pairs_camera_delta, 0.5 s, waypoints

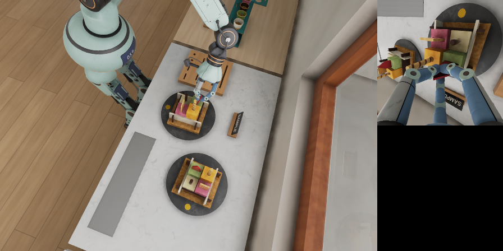R 42 -113 893, -32 74 59, 59 -33 73, 2, tips 0 -7 146, 6 4 146, -10 7 148. Base. Camera 1734, 7 -41 -91

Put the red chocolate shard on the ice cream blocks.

position x=-6 y=-2 z=+5 rotation rx=-6.3 ry=+5.8 rz=-3.8 grip=-2 thumb thumb_x=+0 thumb_y=+8 thumb_z=-4 index index_x=-10 index_y=-1 index_z=-5 middle middle_x=+14 middle_y=-12 middle_z=-10 | base forward=+0 left=+0 turn_left=+0.0
